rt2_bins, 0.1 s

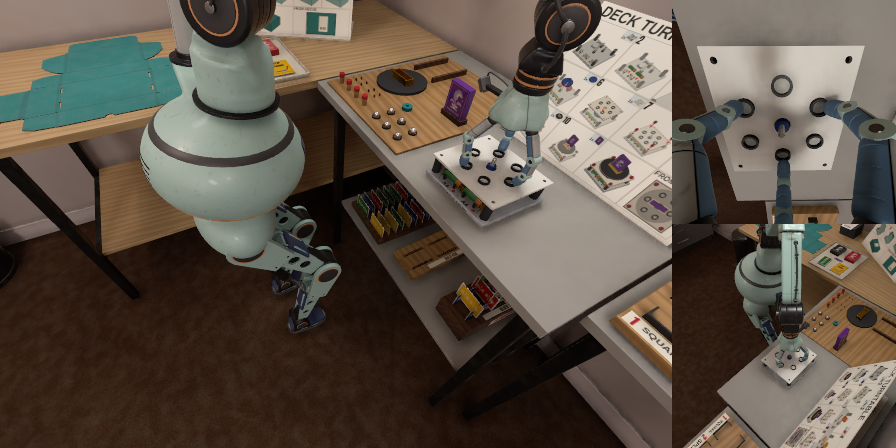R 358 -318 873, 1 -1 -100, 86 -51 2, 101, tips 0 -59 147, 51 28 147, -51 29 147. Base. Camera -155 -623 1278, 30 57 -77, 89 -45 2

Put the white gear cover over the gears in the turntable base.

0 128 128 128 129 128 128 50 128 127 128 128 128 128 128 128 128 128 128 128
